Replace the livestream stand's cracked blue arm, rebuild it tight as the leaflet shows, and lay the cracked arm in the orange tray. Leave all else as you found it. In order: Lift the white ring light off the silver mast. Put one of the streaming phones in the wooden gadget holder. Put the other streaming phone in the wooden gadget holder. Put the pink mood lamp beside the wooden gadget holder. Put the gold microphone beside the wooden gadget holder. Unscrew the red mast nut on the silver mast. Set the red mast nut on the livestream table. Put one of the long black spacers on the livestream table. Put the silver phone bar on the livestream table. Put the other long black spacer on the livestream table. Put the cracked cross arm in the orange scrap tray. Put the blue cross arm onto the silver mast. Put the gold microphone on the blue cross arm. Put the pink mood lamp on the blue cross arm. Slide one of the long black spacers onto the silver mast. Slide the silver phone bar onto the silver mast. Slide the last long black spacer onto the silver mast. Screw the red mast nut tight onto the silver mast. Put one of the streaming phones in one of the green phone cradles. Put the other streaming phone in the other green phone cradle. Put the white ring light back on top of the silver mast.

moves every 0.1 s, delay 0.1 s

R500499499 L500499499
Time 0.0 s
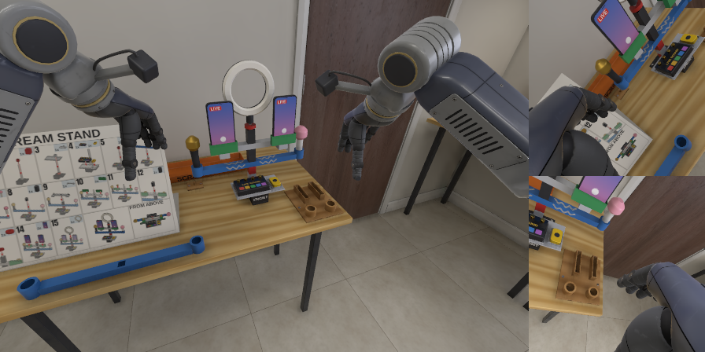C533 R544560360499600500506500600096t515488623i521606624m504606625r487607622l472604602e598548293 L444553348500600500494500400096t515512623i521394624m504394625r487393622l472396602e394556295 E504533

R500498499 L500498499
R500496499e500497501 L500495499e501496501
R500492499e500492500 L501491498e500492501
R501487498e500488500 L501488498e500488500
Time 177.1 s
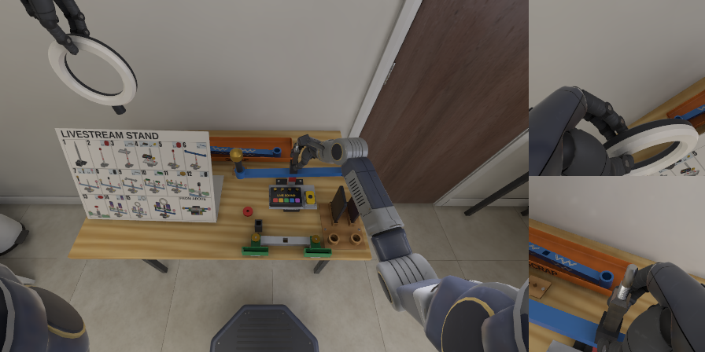C555 R526653373457590500501500600041t515519624i523575626m506575626r490541558l478540552e570625273 L408557367500600500502500400016t515470625i525440626m506439625r490457556l478458551e383551283 E500555

R546478496500500499500t500498500r500500503l500500502
R535495484500500498500r500500502l500500502
R510515468500500498500r500500502
R490527459499500497500r500500502l500500502
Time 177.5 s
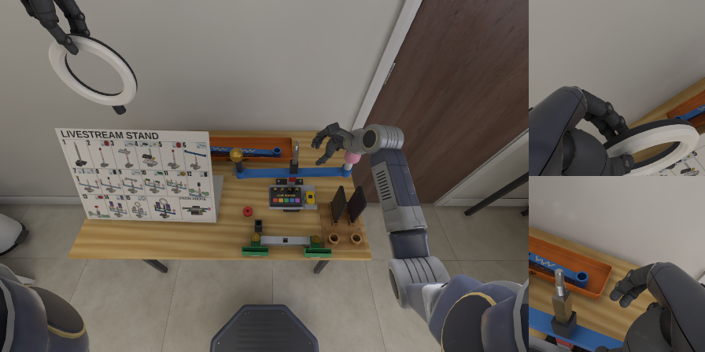C555 R542645371460591501501500600054t515512624i523582626m507582626r490540563l479539557e574624271 L408557367500600500502500400016t515470625i525440626m506439625r490457556l478458551e383551282 E500555

R481530458500500497500r500500502
R478531460500500497500r500500502l500500502
R478531461
R479531461500500498500
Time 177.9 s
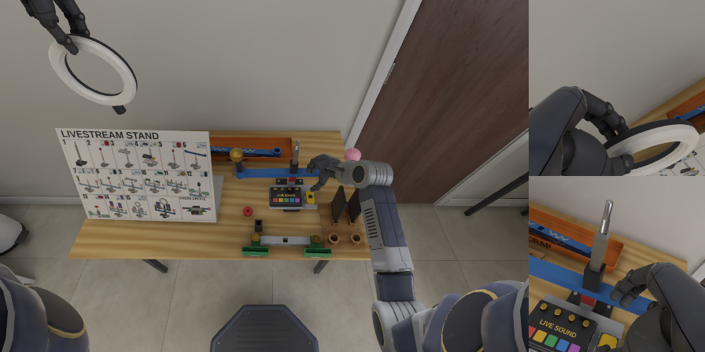C555 R536658353463593501502500600054t515512624i523582626m507582626r490540565l478539559e562632252 L408556367500600500502500400016t515470625i525440626m506439625r490457556l478458551e383551283 E500555

R479531460500500497500
R479531460500500497500
R479531460500500497500
R480529462
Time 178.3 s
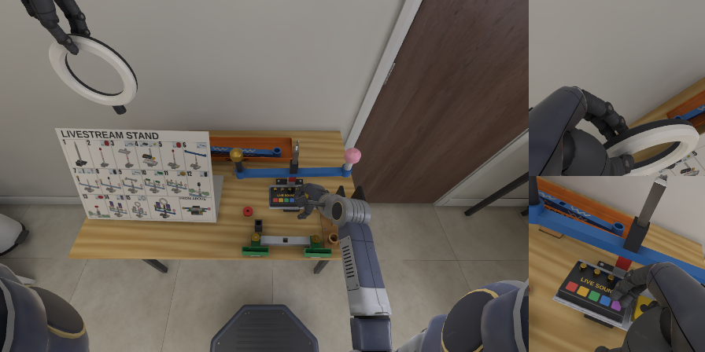C555 R527672336467594501502500600054t515512624i523582626m507582626r490540566l478539560e546632232 L408557367500600500502500400016t515470625i525440626m506439625r490457556l478458551e383551283 E500555

R482526466499500498500
R487521474499500498500e482489479
R492514482500500499500
R496507490
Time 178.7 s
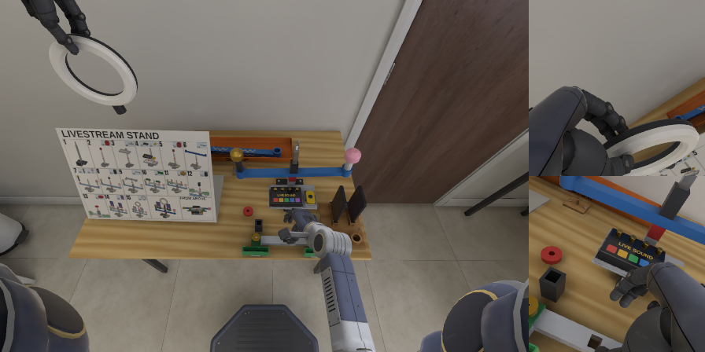C555 R519683322470595500502500600054t515512624i523582626m507582626r490540566l478539560e536626219 L408557368500600500502500400016t515470625i525440626m506439625r490457556l478458551e384551283 E500555

Lt506470488
hold
hold
R501507499t500505500i500495500m500495500
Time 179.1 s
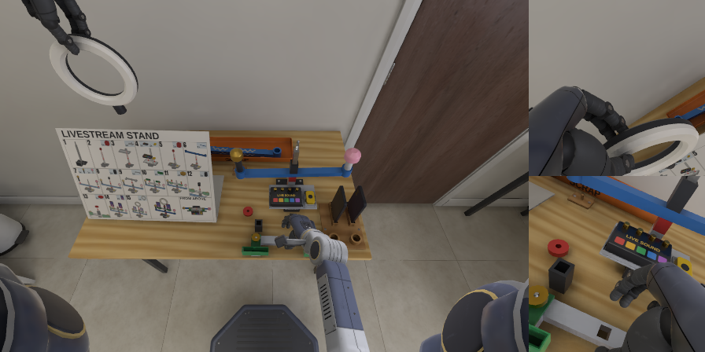C555 R518685320471596500502500600054t515512624i523582626m507582626r490540566l478539560e534625216 L408557368500600500502500400016t516470625i525440626m506439625r490457556l478458551e384551283 E500555

R501516499
R501521500t500505500i500495500m500495500
R501522500t500504500i500494500m500495500
R501519499t500504500i500494500m500494500
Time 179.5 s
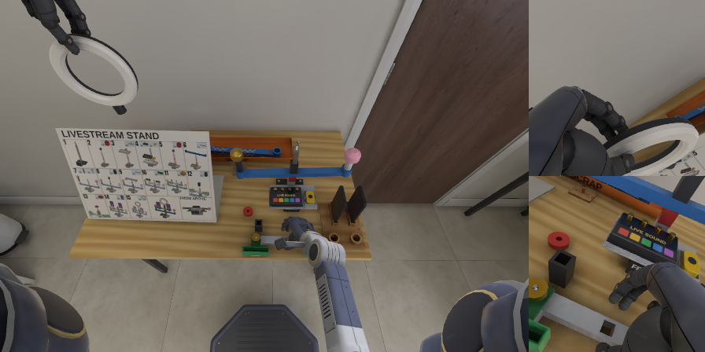C555 R518691320470596500502500600045t515517624i523577626m506577626r490540566l478539560e535626218 L408557368500600500502500400016t516470625i525439626m506439625r490457556l478458551e384551283 E500555

R501513499t500504500i500494500m500494500
R501507499t500504500i500494500m500494500
Rt500504500i500493500m500495500
R501502498500500500500t500504500i500493500m500495500
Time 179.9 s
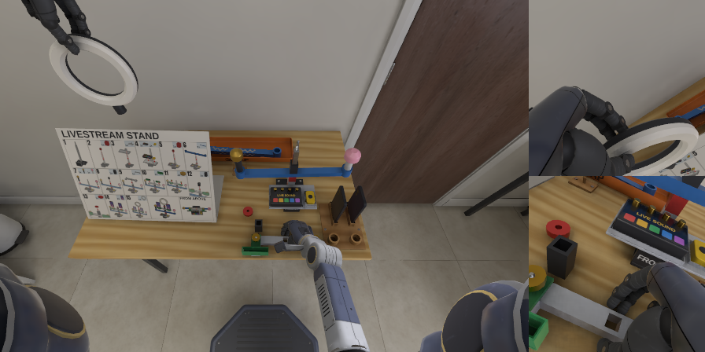C555 R518697320470596501502500600033t515521624i523569626m507570625r490540566l478539560e537627219 L408557367500600500502500400016t516470625i525439626m506439625r490457556l478458551e384551283 E500555

Rt500505500i500493500m500495500
Rt500505500i500493500m500495500
Rt500500499i500498499m499495500
Rm499495500
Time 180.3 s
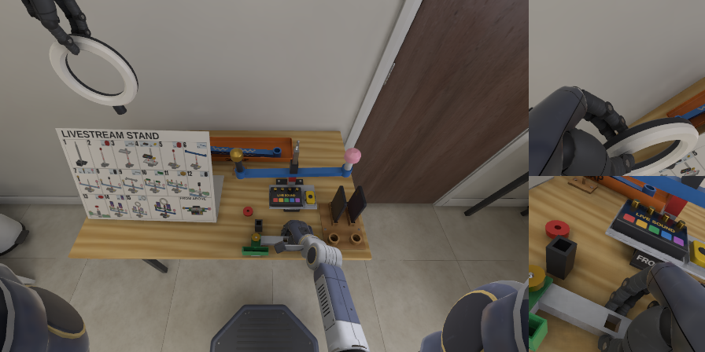C555 R518697321471596501502499600024t515524625i524562626m507565625r490540566l478539560e537627219 L408557368500600500502500400016t516470625i525439626m506439625r490457556l478458551e384551283 E500555

Rm500495500
Rt500501500m500495500
Rt501507499i500496499m500498499
R500502496t502520495i499491497m499494496r500500497l501501498
Rt503530490i498486495m499488494
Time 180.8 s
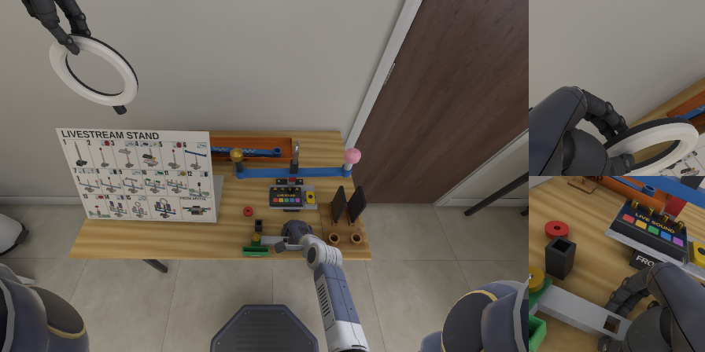C555 R518697321471596502502499600023t515523624i524562625m507561625r490540566l478539560e537627219 L408557368500600500502500400016t516470625i525439626m506439625r490457556l478458551e384551283 E500555

Rt503530490i497485495m499486494r500500497l501501497
Ri497484494r500500497
Rr500500497l500500498
Rr500500497l500500498
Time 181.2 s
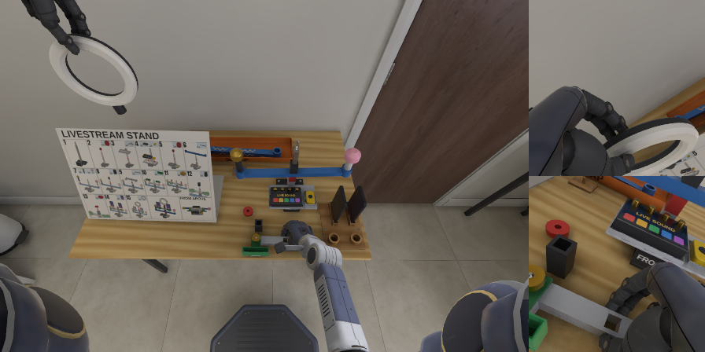C555 R518697320471596501502499600020t515526624i523561625m507561625r490540562l479540557e537627219 L408557368500600500502500400016t516470625i525439626m506439625r490457556l478458551e384551283 E500555

Rr500500497l500500498
R500499498
R500491498r500501497l500501498
R500480499t502526491i498486495m499488495l500501498
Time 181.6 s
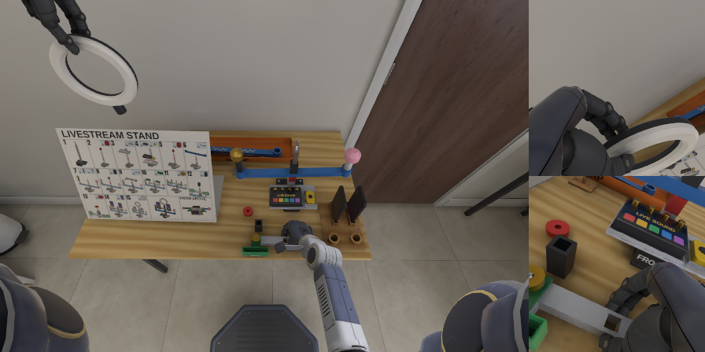C555 R518697320471596501502500600020t515526624i524561625m507561625r490540559l479540554e537627219 L408557368500600500502500400016t516470625i525439626m506439625r490457556l478458551e384551283 E500555

R502467504t503528490i498485495m499487494l500501498
R503457509t503530489i498485494r500501499l500501498
R504453515m499486493
R506453519500499500500t504530489r499501499
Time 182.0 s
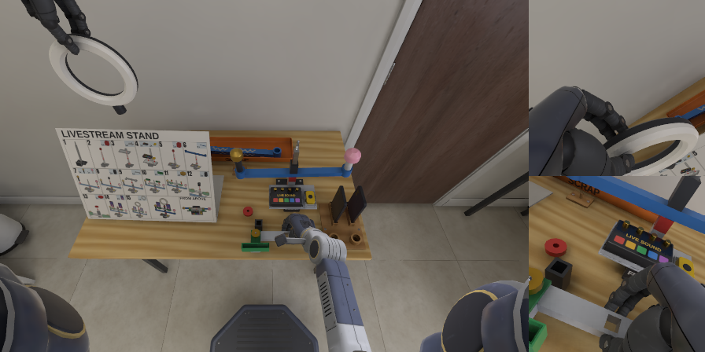C555 R518684322471596501502500600020t514526624i524560625m507561625r490541557l478542552e536626218 L408557367500600500502500400016t516470625i525439626m506439625r490457556l478458551e384551283 E500555

R506454521
R506454522
R506453522
R506453521
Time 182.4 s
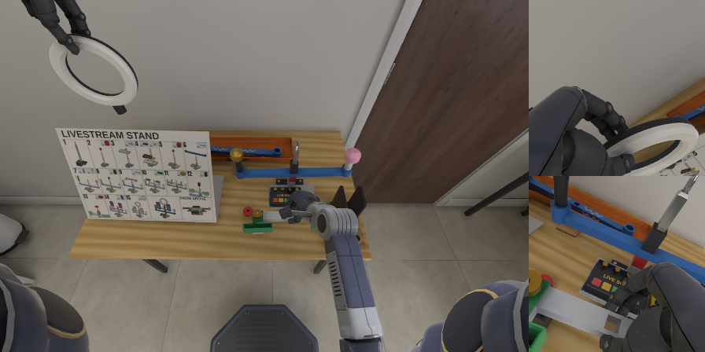C555 R520664331471596501501500600020t514526624i524560625m507561625r490542556l478542551e544631229 L408557367500600500502500400016t516470625i525439626m506439625r490457556l478458551e384551283 E500555

R505454521
R505454522e545496557
R506455525500499500500
R507458528
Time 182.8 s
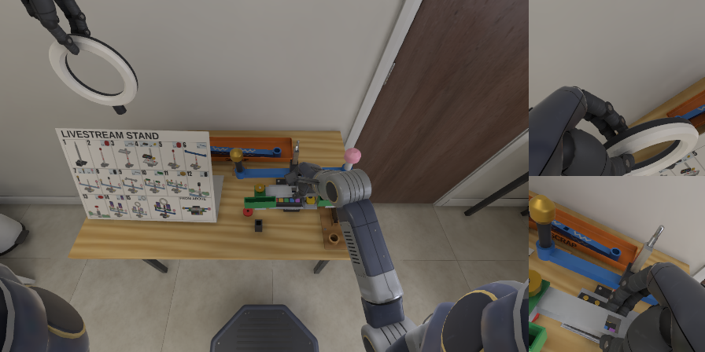C555 R521644341471596501501500600020t514525624i524560625m507561625r490542556l478542551e561632250 L408557367500600500502500400016t516470625i525439626m506439625r490457556l478458551e383551283 E500555

R505462532t506531489m499486494r500501500
R505465537
R504468541
R504473541
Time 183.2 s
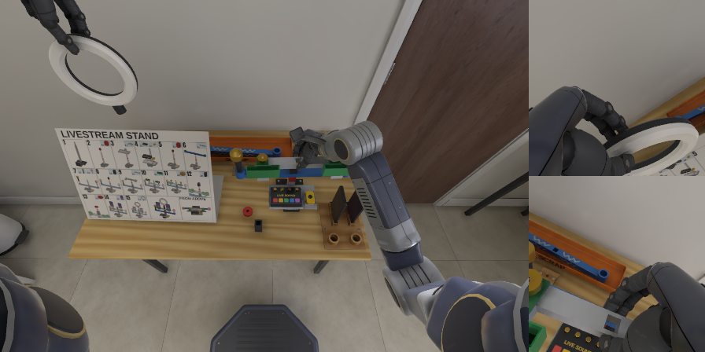C555 R523628356471596500500500600020t515525624i525560625m507561625r490543556l478542551e573623274 L408557367500600500502500400016t516470625i525439626m506439625r490457556l478458551e383551283 E500555

R504485536
R504498528e503485519
R503506515
R502509503
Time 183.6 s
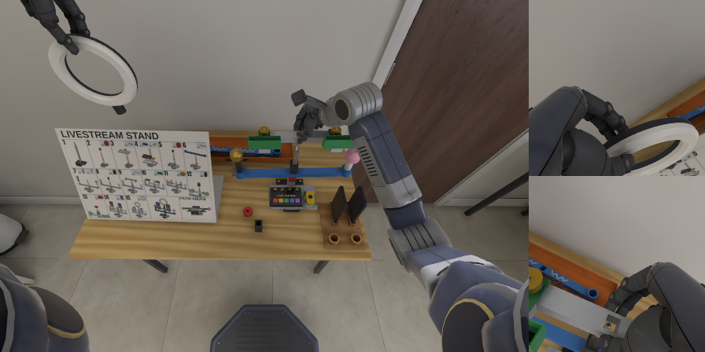C555 R524621372471596500500500600020t515525624i525560625m507561625r490543556l478542551e575614288 L408557367500600500502500400016t516470625i525439626m506439625r490457556l478458551e383551282 E500555

hold
R501501498
hold
hold
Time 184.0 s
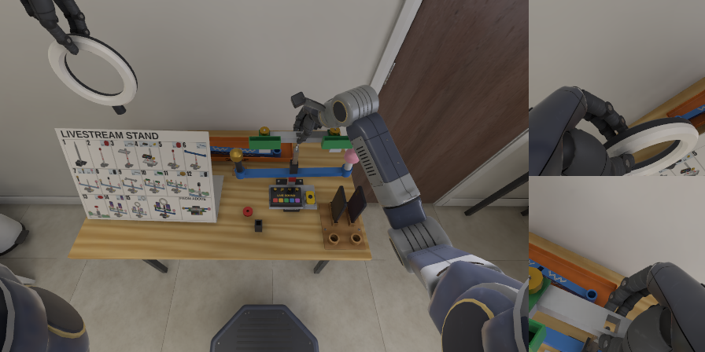C555 R524624373471596500500500600020t515525624i525560625m507561625r490543556l478542551e575614288 L408556367500600500502500400016t516470625i525439626m506439625r490457556l478458551e383551282 E500555

R502502500499501500500
R502504502498502499500
R502504501498501499500
R501505499
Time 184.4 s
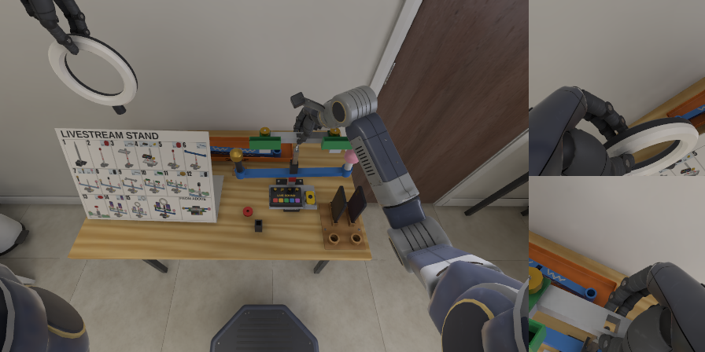C555 R525626374471596499502501600020t515525624i525560625m507561625r490543556l478542551e575614288 L408557367500600500502500400016t516470625i525439626m506439625r490457556l478458551e383551282 E500555

R501510498
R501515499
R501518499
R501518498
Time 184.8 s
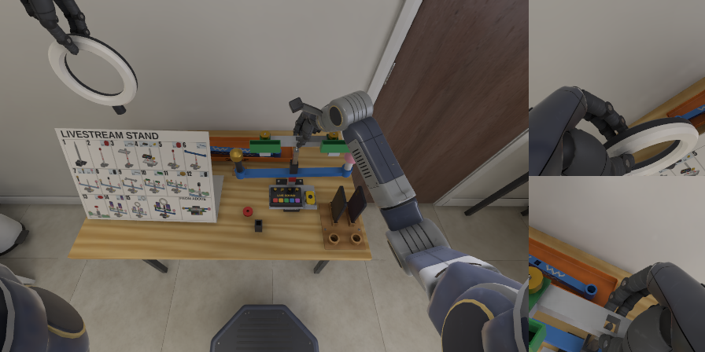C555 R525630374472596499502502600020t515525624i525560625m507561625r490543556l478542551e574615286 L408556367500600500502500400016t516470625i525439626m506439625r490457556l478458551e383551282 E500555

R501515498
R501512499
R501516499t506531489
R501522498
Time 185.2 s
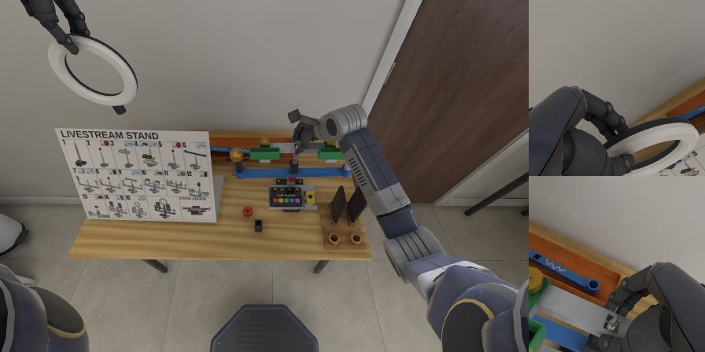C555 R525638374472596499502502600020t515525624i525560625m507561625r490543556l478542551e573618283 L408557367500600500502500400016t516470625i525439626m506439625r490457556l478458551e383551282 E500555

R501526498
R501527499
R500521499
R500513498
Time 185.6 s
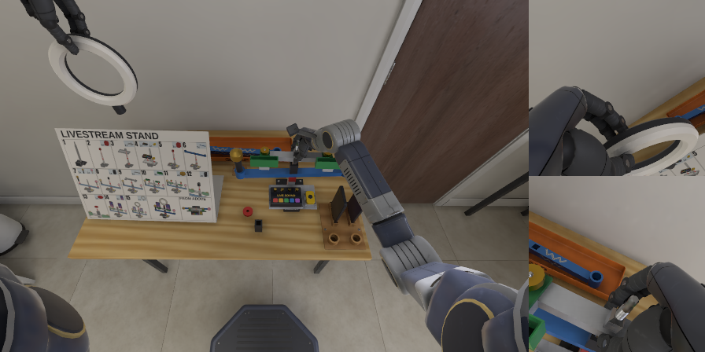C555 R525649374472596498502502600020t517525624i525560625m507560625r490543556l478542551e571621279 L408557367500600500502500400016t516470625i525439626m506439625r490457556l478458551e383551282 E500555

R500506498
hold
hold
hold
